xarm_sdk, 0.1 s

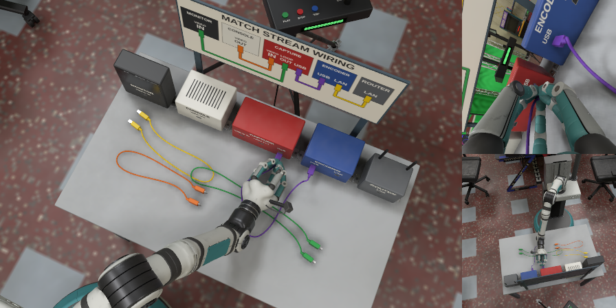R 800 -301 48, 97 -9 -23, -16 48 -87, 4, tips 0 -10 144, 8 -3 144, 5 6 144, -4 12 145, -10 -7 145. Base. Camera 394 -352 1403, 27 13 -95, 43 -90 0
arm.set_servo_cartesian([799.7, -300.6, 47.7, -104.7, 26.6, -102.1])
arm.set_gripper_position(23)
arm.move_thumb(0.0, -10.0, 144.4)
arm.move_index(8.1, -3.5, 143.8)
arm.move_middle(5.0, 6.4, 143.9)
arm.move_ring(-4.0, 11.8, 144.9)
arm.move_little(-10.4, -7.3, 145.3)
base.move(0.0, 0.0, 0.0)

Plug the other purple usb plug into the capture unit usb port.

arm.set_servo_cartesian([801.5, -300.2, 47.2, -104.8, 26.5, -102.0])
arm.set_gripper_position(43)
arm.move_thumb(0.0, -14.0, 146.4)
arm.move_index(8.1, -2.5, 146.8)
arm.move_middle(5.0, 6.3, 146.9)
arm.move_ring(-9.1, 11.9, 146.9)
arm.move_little(-13.4, -4.3, 146.3)
base.move(0.0, 0.1, 0.0)
